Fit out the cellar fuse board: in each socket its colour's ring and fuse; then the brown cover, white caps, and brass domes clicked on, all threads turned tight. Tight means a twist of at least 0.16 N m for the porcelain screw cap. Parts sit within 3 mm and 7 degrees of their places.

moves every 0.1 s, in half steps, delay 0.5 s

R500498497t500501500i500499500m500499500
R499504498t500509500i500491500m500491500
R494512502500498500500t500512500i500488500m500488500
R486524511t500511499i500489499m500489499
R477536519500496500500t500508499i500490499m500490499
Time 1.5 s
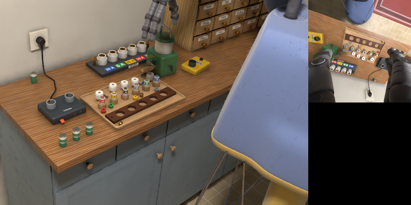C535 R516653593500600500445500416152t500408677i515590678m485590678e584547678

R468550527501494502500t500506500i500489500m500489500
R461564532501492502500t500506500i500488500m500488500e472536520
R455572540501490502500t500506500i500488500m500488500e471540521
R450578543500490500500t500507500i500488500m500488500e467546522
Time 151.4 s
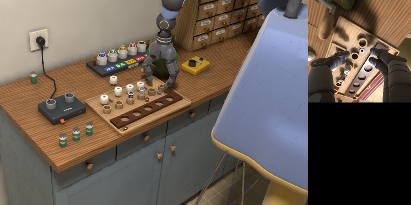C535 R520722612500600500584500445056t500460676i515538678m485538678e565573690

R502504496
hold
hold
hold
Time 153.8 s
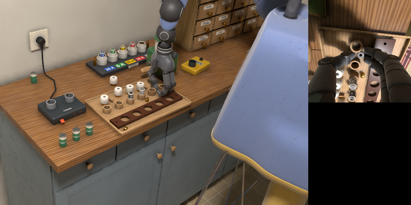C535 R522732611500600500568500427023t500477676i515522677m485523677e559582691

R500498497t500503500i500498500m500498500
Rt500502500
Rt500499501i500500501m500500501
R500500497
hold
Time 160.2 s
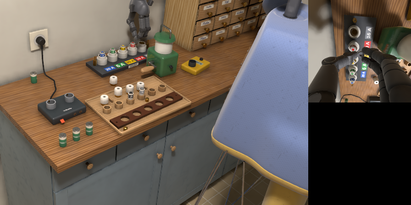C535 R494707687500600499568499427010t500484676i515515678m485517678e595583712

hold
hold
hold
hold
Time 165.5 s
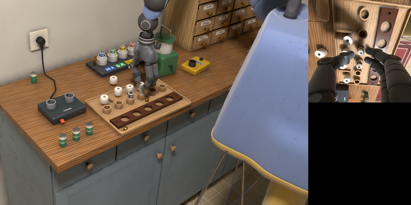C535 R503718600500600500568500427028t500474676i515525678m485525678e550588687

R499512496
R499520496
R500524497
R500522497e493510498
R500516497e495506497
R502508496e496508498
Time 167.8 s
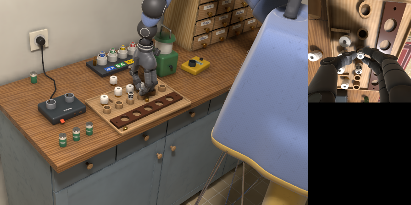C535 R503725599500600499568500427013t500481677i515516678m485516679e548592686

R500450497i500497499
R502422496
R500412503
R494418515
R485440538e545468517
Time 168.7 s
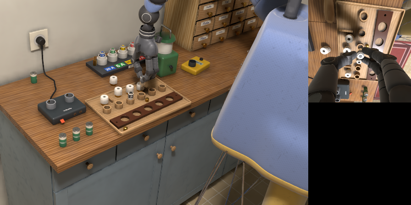C535 R502709600499600500568500427011t500482676i515515678m485516678e554583687

R470482618
R474488620e549506535
R479494623e547506532
R486498622e547510532
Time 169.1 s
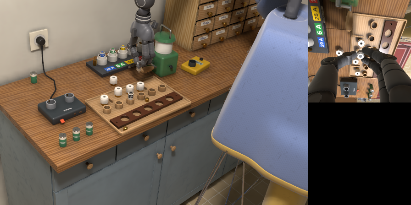C535 R497701616500600499568499427011t500482676i515515678m485516678e564578692

R492498623e547514532
R499496622e548514530
R508496623504498502500e550514529
R516502621e553514529
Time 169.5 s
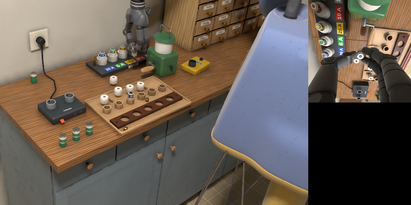C535 R491699642500600499568499427011t500482676i515515678m485516678e576579700

R527510618e553518529
R533516607e550522529
R537520589e550524529
R532524561e536522522
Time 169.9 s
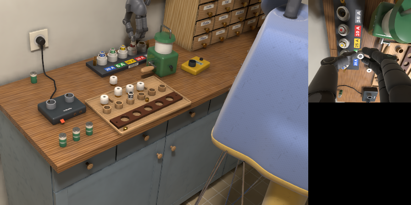C535 R490699668500600499569499427011t500482676i515515678m485516678e586581707

R524530535e518522516
R514532514e505522512
R504524502e499518508
R500514497500500500500e497514505
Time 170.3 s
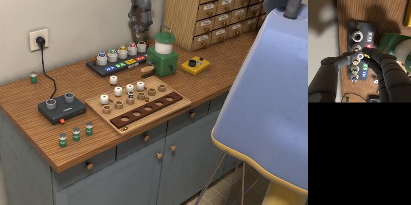C535 R495702692500600500569500428011t500482676i515515678m485516678e598585713

hold
R502498496
hold
hold
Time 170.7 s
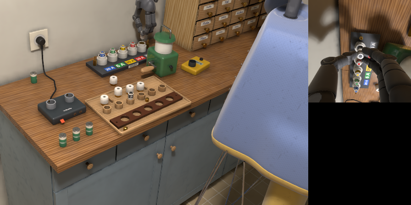C535 R499709700500600500569500428011t500482676i515515678m485516678e603589717

hold
R500498497
hold
hold
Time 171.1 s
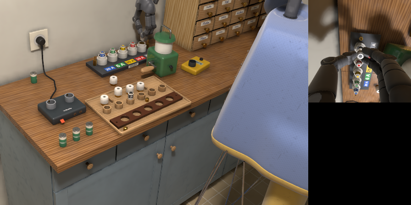C535 R500710700500600500569500428011t500482676i515515678m485516678e603590717

hold
R500504497
R499514498
R499524498
R499528498
R500526497
R502520496
R502510496
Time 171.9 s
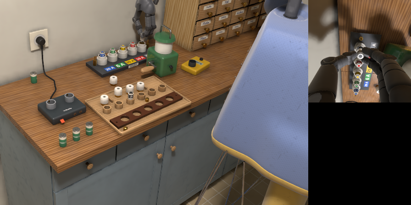C535 R500711700500600500569500428011t500482676i515515678m485516678e603590717

R500502497
R500498497
hold
hold
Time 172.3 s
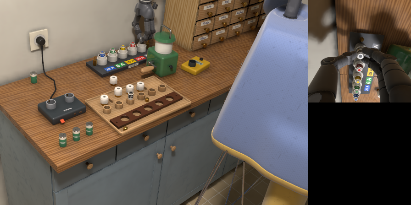C535 R499717700500600500569500428011t500482676i515515678m485516678e601593718

Rt500502499i500499499m500498499
Rt500499500i500499500m500499500
Rt500498500i500502500m500502500
Rt500497500i500503500m500503500
Rt500497500i500505500m500504500
Rt500493500i500509500m500509500
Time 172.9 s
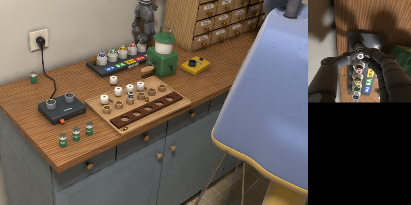C535 R499718700500600500569500428011t500482676i515515678m485516678e601594719

Rt500485500i500516500m500516500
Rt500481500i500520500m500521500
hold
Ri500509500
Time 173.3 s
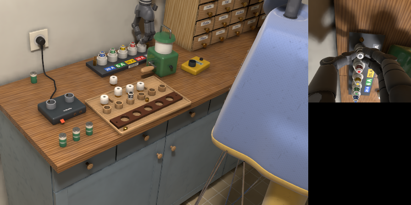C535 R499718700500600500569500428017t500479677i515517678m485518678e601594719

hold
hold
R500490497
R500474497
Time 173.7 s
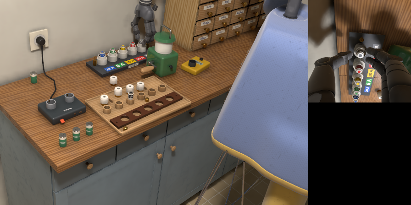C535 R499718700500600500569500428045t500465677i515532678m485532679e601594719

R498462491e499482493
R491458479e493478488
R478462461500502500500e477482485
R465468438500504500500e458486480
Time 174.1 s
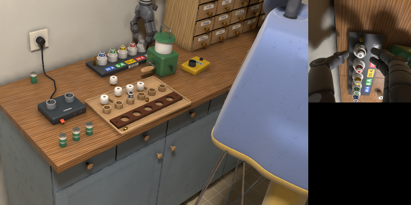C535 R499718700500600500569500428061t500458677i515541678m485541678e601594719

R456468415500504500500e444484473
R455470397502504499500e436484470
R461472387500504500500e438486468
R472480381e442490470
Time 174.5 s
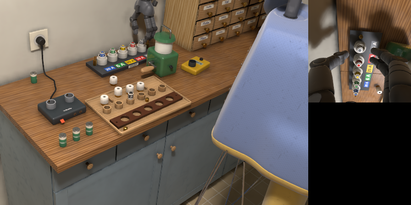C535 R498711697500600500569500428061t500458677i515541678m485541678e601591717

R491492378e450496474
R505502377e455500477
R518510377500498500500e459502479
R524510377e459504479
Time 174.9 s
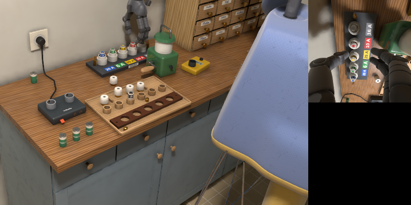C535 R489705679500600501567500425061t500457677i515541678m485541678e591586712

R529510378499498498500e458502477
R530508379e456500474
R532510378497498500500e452504472
R533512380e449506469
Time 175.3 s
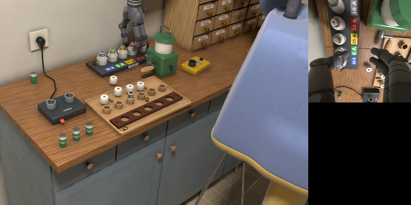C535 R488705654500600501566501425061t500457677i515541678m485541678e580583705

R537514381e447506463
R539516383
R540520385
R538530386
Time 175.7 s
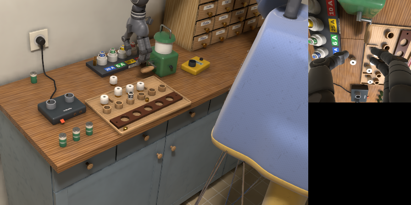C535 R493707629500600501567501426061t500457677i515541678m485541678e570582699

R538540391e426524442
R534548397499500498500
R528552418
R519552448
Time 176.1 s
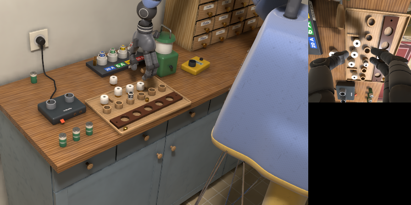C535 R501710605499600500567501426061t500457677i515541678m485541678e558582690

R511544476
R505530491
R502514496
hold
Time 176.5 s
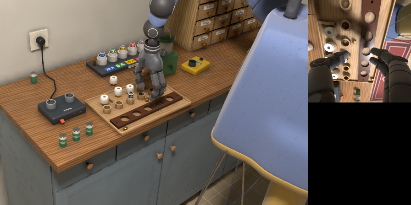C535 R509719583500600500567500426061t500457677i515541678m485542678e542586677

hold
hold
R500500497
hold
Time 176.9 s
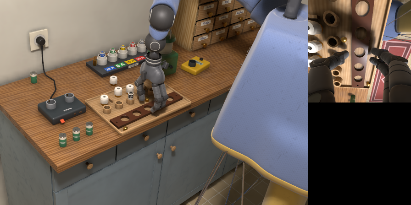C535 R511728578500600500567500426061t500457677i515541678m485542678e534594673

R500498497
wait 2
R500506497
R502512499
R502516499e496508498
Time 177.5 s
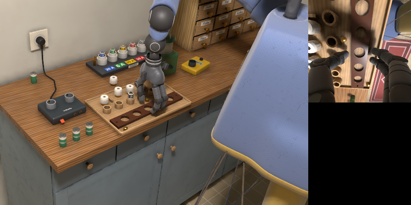C535 R511728578500600500567500426061t500457677i515541678m485542678e534595673

R502516499e496508498
R500512497e496510498
R500506497e498510501
Re501506504
hold
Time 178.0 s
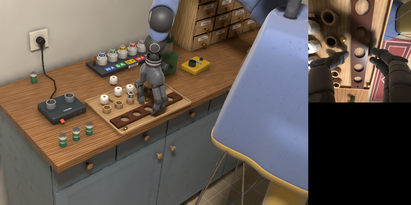C535 R511730578500600500567500426061t500457677i515541678m485542678e533596673

hold
hold
R500500497t500505500i500495500m500495500
hold
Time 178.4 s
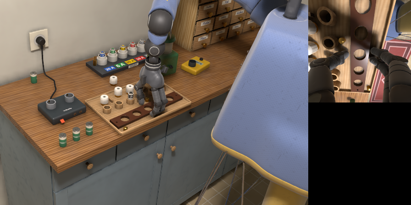C535 R511732578500600500567500426061t500457677i515541678m485542678e533596672

Rt500505500i500495500m500495500
Rt500505500i500495500m500494500
Rt500505500i500499500
Rt500500499m500494500
Rt500505499i500496499m500496499
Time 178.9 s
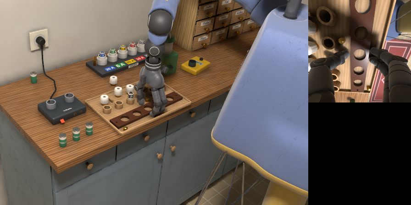C535 R511732578500600499568500426058t500460677i515539678m485541678e533597672

Rt500514496i500488497m500489497
Rt500523493i500482495m500482495
Rt500525492i500480495m500480495
R500490497
R500474497i500480495
R502446496
R503418497
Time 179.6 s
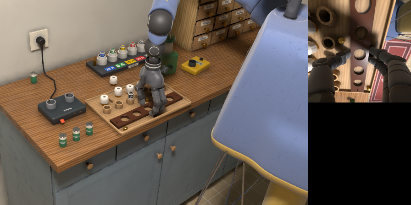C535 R511732578500600499567499426049t500464676i515536678m485536678e533597673

R495404504e544436510
R483410514e546440512
R463428530e544458519
R441450554e540480527
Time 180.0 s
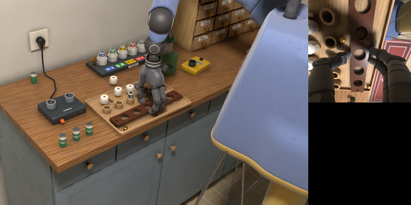C535 R510729578500600499567500426048t500465676i515535678m485535678e533595673

R423464573e538492534
R416468584500498500500e534494529
R417468588e533496530
R420470592501496502500e527496524
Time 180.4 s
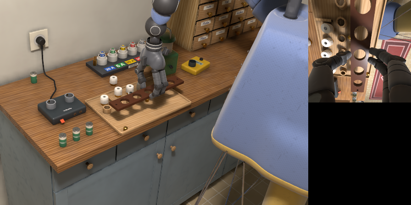C535 R508711581500600500568500426048t500465676i515535678m485535678e541583674

R422474597503494503500e524496519
R425478601503490503500e521498516
R433482607501488502500e521502519
R445486612501488502500e522502521
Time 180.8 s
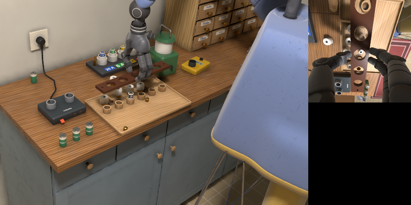C535 R492704597501600499568499427048t500465676i515535678m485535678e550579680

R461494617503492503500e527506527
R480504620e534512535
R499518622501504502500e538520544
R515530622501510502500e543528550
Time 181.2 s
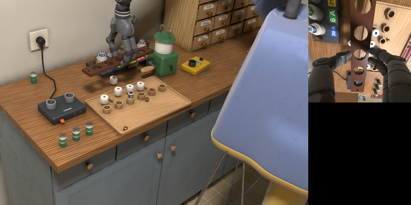C535 R476700618500600499572499431048t500465676i515535678m485535678e555579685

R525534616501512502500e547532552
R530530612503512500500e548530549
R530524600503510500500e544524541
R526520579503508500500e537520532
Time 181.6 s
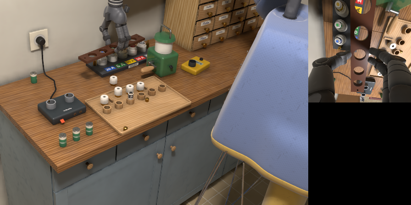C535 R469700643500600499575500434048t500465676i515535678m485535678e561579691

R520516553501506502500e523518522
R511510530
R505506512
hold
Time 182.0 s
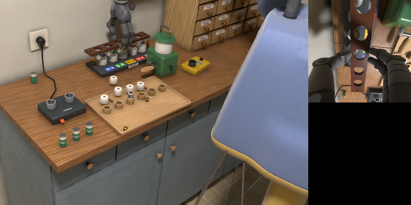C535 R474707668500600499569499428048t500465676i515535678m485535678e572585701

R502496499502502499500
hold
R502496496
hold
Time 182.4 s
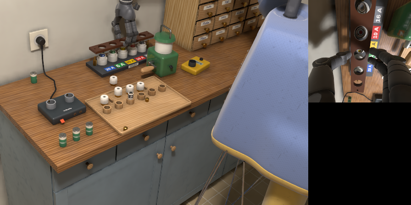C535 R477711679499600499567500426048t500465676i515535678m485535678e578588707

hold
hold
R500498497
R500502497
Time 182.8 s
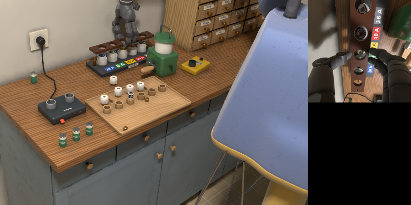C535 R478711679500600500566500425048t500465676i515535678m485535678e578588707

R500504497
R502504496500498500500
R502506496
R502506496
R500506497
R500504497
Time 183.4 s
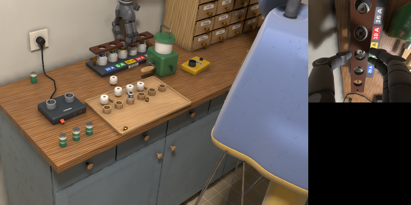C535 R478712679500600500566500425048t500465676i515535678m485535678e578588707

R500504497
R500504497
R500506497
R500506497
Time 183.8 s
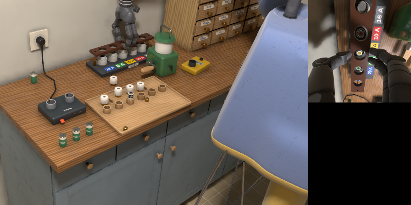C535 R478714679500600500567500426048t500465676i515535678m485535678e577590707

R500506497
R500504497
R500506497
R502506496
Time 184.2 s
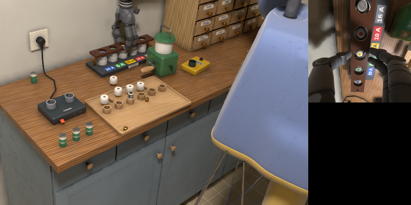C535 R478716679500600500567500426048t500465676i515535678m485535678e577591707

R502506496
R500504497
R500504497
R500506497
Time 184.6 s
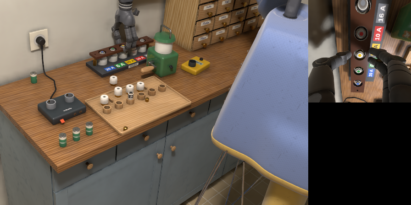C535 R478718679500600500567500426048t500465676i515535678m485535678e576592708

R500506497
R500506497
R500502497
hold
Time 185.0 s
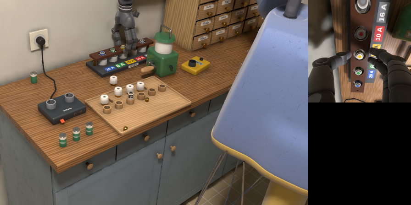C535 R478720679500600500567500426048t500465676i515535678m485535678e576593708

hold
R502500499t500518495i500485497m500486497
Rt500506499i500495499m500495499
Rt500499500i500501500m500501500
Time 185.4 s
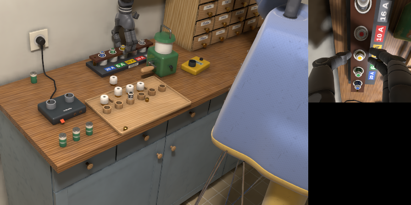C535 R478722679500600500567500426048t500465676i515535678m485535678e575594708

Rt500498500i500502500m500502500
Rt500497500i500503500m500503500
Rt500496500i500504500m500504500
Rt500495500i500504500m500504500
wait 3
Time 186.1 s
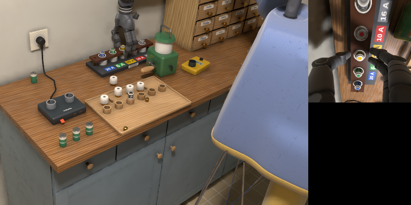C535 R478722679500600500567500426052t500463676i515537678m485537678e575595708

R500494497
R500482497
R502466496e502484493
R501448494e508472491
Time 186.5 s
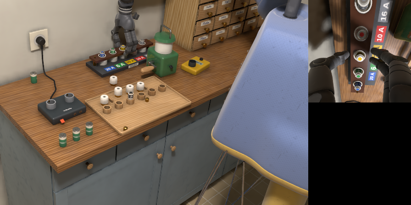C535 R478723679500600500567500426061t500457676i515541678m485541678e575595708

R500438490500498500500e507470489
R497452474500492500500e498478488
R495476453500484500500e483486483
R491494420502470499500
R487496392502458499500
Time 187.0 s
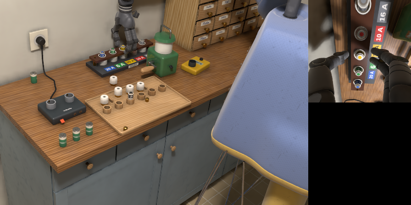C535 R478719679500600500567500426062t500457676i515541678m485541678e577591707

R485496375500446500500
R486496369500438500500e442482452
R486498369500432500500e439478444
R483498369500432500500e438480440
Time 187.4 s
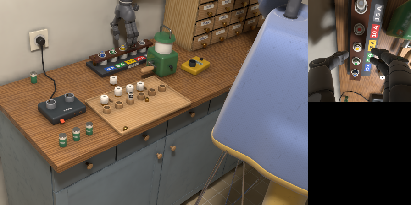C535 R477711674499600500571500430062t500457676i515541678m485541678e576587705

R483498369500432500500e438484437
R484498371499432498500e438486434
R484502371497430500500e437488430
R484510371498432501500
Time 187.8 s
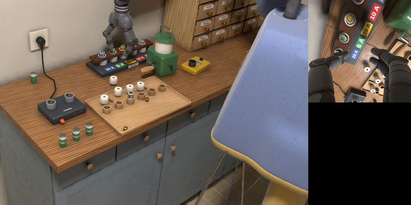C535 R474711647500600501594500466062t500457676i515541678m485541678e562581692

R485522368498436501500
R486532372500442500500
R486536388500452500500e436516425
R489534408498464501500e449516438
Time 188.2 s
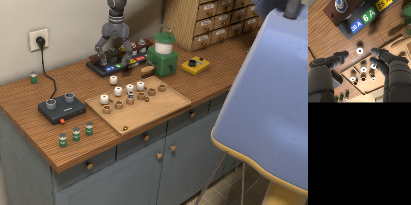C535 R471711623500600501600500509062t500457676i515541678m485541678e552578681

R495524440498478501500
R497516468498490501500
R500508490
R502502496
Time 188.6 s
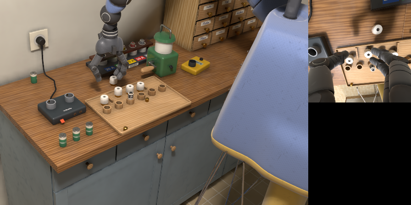C535 R467715597500600501584500554062t500457676i515541678m485541678e538577664

R502498499500500500500
R500498497
hold
hold
